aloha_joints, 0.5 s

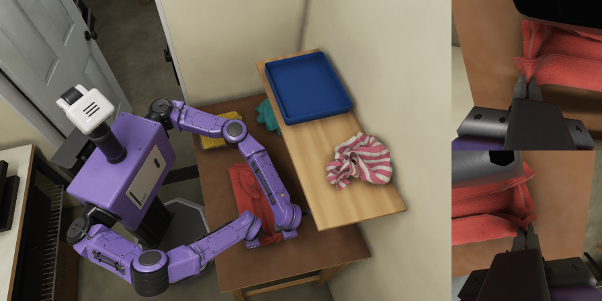R joints 112 10 51 87 -46 -66 46, 520 -19 59, 5 4 -100, 57 -82 0, 7. L joints 89 8 78 52 -59 -95 -73, 630 58 56, 6 4 -100, -56 83 0, 8. Torso joints 734. Base. Camera 633 -303 1223, -26 46 -85, 92 38 -8
[1.554, 0.140, 1.363, 0.914, -1.022, -1.652, -1.270, 0.08, 1.962, 0.177, 0.897, 1.516, -0.805, -1.152, 0.802, 0.07, 0.734, 0.000, 0.000, 0.000]

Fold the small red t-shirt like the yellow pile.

[1.702, 0.346, 1.312, 1.285, -1.053, -1.660, -1.107, 0.07, 2.112, 0.148, 0.926, 1.657, -0.832, -1.086, 0.924, 0.08, 0.734, 0.000, 0.000, 0.000]
